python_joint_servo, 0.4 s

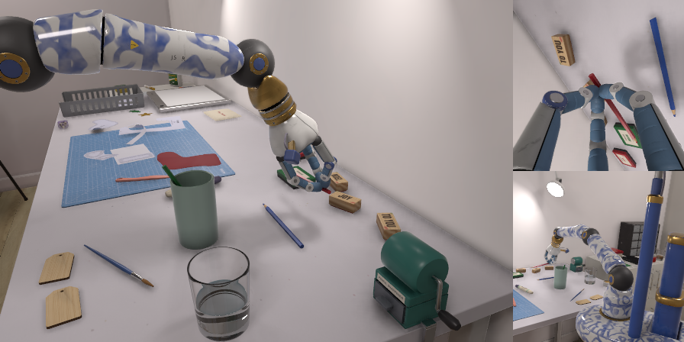R joints 42 62 18 43 -22 49 -122, 672 -441 99, 38 -29 -88, -2 95 -32, 0, tips 0 -7 146, 8 4 146, -7 2 146. Torso joints 431. Camera 99 -801 406, 68 62 -39, 66 -75 -4
arm.servo_j([0.732, 1.083, 0.321, 0.744, -0.381, 0.857, -2.127])
arm.gripper.move(0.000)
arm.move_thumb(0.000, -0.007, 0.146)
arm.move_index(0.008, 0.004, 0.146)
arm.move_middle(-0.007, 0.002, 0.146)
torso.move(0.431)

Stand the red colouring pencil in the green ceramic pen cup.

arm.servo_j([0.561, 0.862, 0.117, 1.002, -0.580, 0.841, -1.948])
arm.move_thumb(0.000, 0.005, 0.140)
arm.move_index(-0.007, -0.004, 0.136)
arm.move_middle(0.009, -0.006, 0.135)
